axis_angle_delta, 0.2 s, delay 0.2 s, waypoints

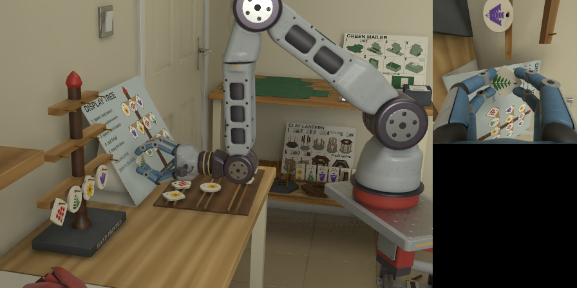R 841 -253 133, 83 -55 -4, 3 -2 100, 28, tips 19 -21 146, 18 24 146, -18 21 145, -18 -25 146. Base. Camera 1152 1109 614, -33 -89 -30, -94 34 2

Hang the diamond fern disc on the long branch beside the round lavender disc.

position: 1.1 -0.2 0.1; rotation: -0.42 -0.91 0.03 2.7; gripper: 1.4; thumb: 0.0 0.4 -0.2; index: 0.1 -1.0 -0.3; middle: 0.1 -0.6 -0.2; ring: 0.1 1.2 -0.3
base: 0.0 0.0 0.0
